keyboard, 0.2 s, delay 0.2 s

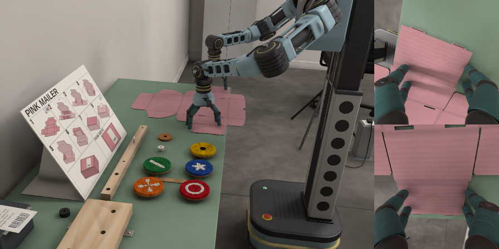R 158 654 1800, 6 100 -1, -99 6 14, 105, tips 19 -60 131, 19 61 131, -19 61 131, -19 -60 131. L 89 656 1376, 6 100 -1, -98 5 -21, 104, tips 19 60 131, 19 -60 131, -19 -60 131, -19 61 131. Base. Camera 1432, 2 44 90, 100 -3 0

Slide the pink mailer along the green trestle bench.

R> d7 s1 x1 L> d7 s2 x1
